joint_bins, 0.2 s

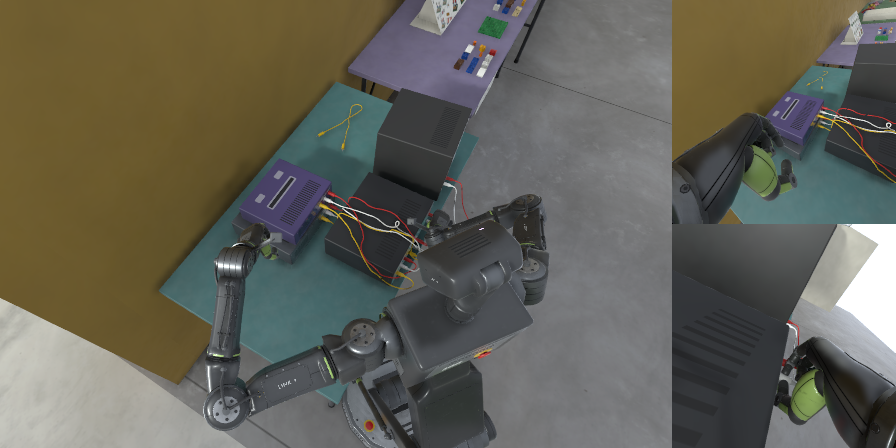R joints 64 45 -109 112 11 -96 145, 456 -265 53, 35 -6 -94, 55 -79 26, 1, tips 17 35 106, 19 56 108, 7 46 63, -10 43 55, -22 42 51. L joints 77 95 -49 118 107 -71 36, 380 336 419, -1 -42 -91, -100 1 0, 11, tips 18 -29 106, 17 -65 107, 6 -43 74, -10 -40 66, -21 -39 60. Torso joints 452. Base. Camera -155 361 1391, 48 -18 -86, -36 -93 0

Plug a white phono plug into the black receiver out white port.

129 121 129 123 135 120 136 0 128 128 128 128 128 128 128 128 128 128 128 128 128 128 128 128 127 128 127 128 127 128 28 128 128 128 128 128 128 128 128 128 128 128 128 128 128 128 127 128 128 128
